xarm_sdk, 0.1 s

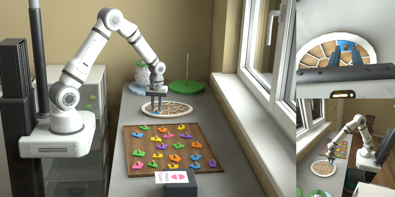R 483 271 49, 0 0 -100, -98 19 0, 25. Camera 407 -1610 809, 2 94 -35, 100 -2 0
arm.set_servo_cartesian([483.5, 270.9, 48.7, 179.7, 0.1, -101.2])
arm.set_gripper_position(191)

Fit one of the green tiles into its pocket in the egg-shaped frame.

arm.set_servo_cartesian([478.4, 256.6, 64.5, 179.7, 0.1, -117.7])
